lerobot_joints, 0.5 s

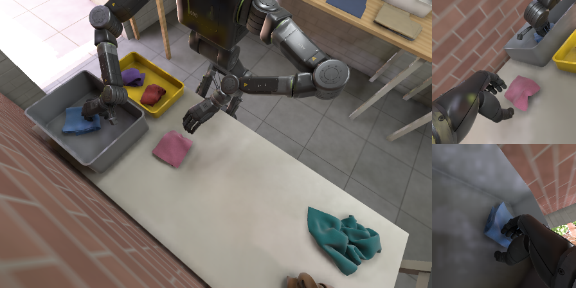R joints 66 20 -93 68 26 -89 96, 579 -209 28, -1 -27 -96, 76 -63 17, 45, tips 15 17 125, 21 77 126, 4 77 126, -13 77 122, -27 80 110. L joints 96 72 -125 138 13 -44 80, 377 203 152, 22 -10 -97, -90 37 -24, 49, tips 15 -15 124, 21 -79 125, 4 -80 126, -13 -79 121, -27 -82 109. Torso joints 351. Base. Camera 706 493 892, -38 -20 -90, -60 80 7
{"right_j1.pos": 66.5, "right_j2.pos": 19.6, "right_j3.pos": -92.8, "right_j4.pos": 67.9, "right_j5.pos": 26.3, "right_j6.pos": -88.5, "right_j7.pos": 96.5, "right_grip.pos": 47, "right_thumb_x.pos": 14.7, "right_thumb_y.pos": 17.1, "right_thumb_z.pos": 124.6, "right_index_x.pos": 21.2, "right_index_y.pos": 76.9, "right_index_z.pos": 125.7, "right_middle_x.pos": 3.6, "right_middle_y.pos": 76.6, "right_middle_z.pos": 125.6, "right_ring_x.pos": -12.7, "right_ring_y.pos": 77.0, "right_ring_z.pos": 121.5, "right_little_x.pos": -27.0, "right_little_y.pos": 79.7, "right_little_z.pos": 109.5, "left_j1.pos": 95.8, "left_j2.pos": 72.0, "left_j3.pos": -125.0, "left_j4.pos": 138.1, "left_j5.pos": 12.7, "left_j6.pos": -44.0, "left_j7.pos": 80.2, "left_grip.pos": 52, "left_thumb_x.pos": 14.7, "left_thumb_y.pos": -14.9, "left_thumb_z.pos": 124.4, "left_index_x.pos": 21.3, "left_index_y.pos": -79.2, "left_index_z.pos": 125.3, "left_middle_x.pos": 4.2, "left_middle_y.pos": -79.5, "left_middle_z.pos": 125.6, "left_ring_x.pos": -12.8, "left_ring_y.pos": -79.5, "left_ring_z.pos": 121.5, "left_little_x.pos": -27.4, "left_little_y.pos": -81.8, "left_little_z.pos": 109.4, "t1.pos": 350.6, "forward.pos": 0.0, "left.pos": 0.0, "turn_left.pos": 0.0}

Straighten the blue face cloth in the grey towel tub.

{"right_j1.pos": 67.0, "right_j2.pos": 19.2, "right_j3.pos": -95.1, "right_j4.pos": 67.1, "right_j5.pos": 26.0, "right_j6.pos": -87.7, "right_j7.pos": 98.5, "right_grip.pos": 33, "right_thumb_x.pos": 15.6, "right_thumb_y.pos": 28.7, "right_thumb_z.pos": 122.7, "right_index_x.pos": 21.1, "right_index_y.pos": 70.2, "right_index_z.pos": 124.9, "right_middle_x.pos": 3.6, "right_middle_y.pos": 72.5, "right_middle_z.pos": 124.7, "right_ring_x.pos": -12.7, "right_ring_y.pos": 69.9, "right_ring_z.pos": 121.6, "right_little_x.pos": -27.8, "right_little_y.pos": 72.5, "right_little_z.pos": 109.5, "left_j1.pos": 95.8, "left_j2.pos": 71.9, "left_j3.pos": -125.0, "left_j4.pos": 138.1, "left_j5.pos": 12.8, "left_j6.pos": -44.0, "left_j7.pos": 80.2, "left_grip.pos": 52, "left_thumb_x.pos": 14.8, "left_thumb_y.pos": -15.0, "left_thumb_z.pos": 124.4, "left_index_x.pos": 21.3, "left_index_y.pos": -78.6, "left_index_z.pos": 125.3, "left_middle_x.pos": 4.2, "left_middle_y.pos": -79.7, "left_middle_z.pos": 125.6, "left_ring_x.pos": -12.7, "left_ring_y.pos": -78.9, "left_ring_z.pos": 121.5, "left_little_x.pos": -27.5, "left_little_y.pos": -81.1, "left_little_z.pos": 109.4, "t1.pos": 350.5, "forward.pos": 0.0, "left.pos": 0.2, "turn_left.pos": 0.0}
